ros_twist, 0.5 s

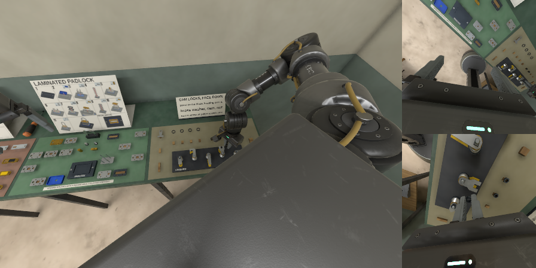R 316 -359 77, 0 0 -100, 99 11 0, 12. L 549 228 406, 0 0 -100, 0 -100 0, 110. Head -36 58. Camera 107 -40 746, 43 -31 -85, -58 -81 0

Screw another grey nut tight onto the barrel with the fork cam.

right_twist: {linear: {x: -0.017, y: 0.062, z: -0.008}, angular: {x: -0.01, y: -0.01, z: 0.88}}
right_gripper: {position: 0.000}
left_twist: {linear: {x: 0.000, y: 0.000, z: 0.000}, angular: {x: 0.00, y: 0.00, z: 0.00}}
left_gripper: {position: 0.110}
head: {pan: 0.00, tilt: 0.00}
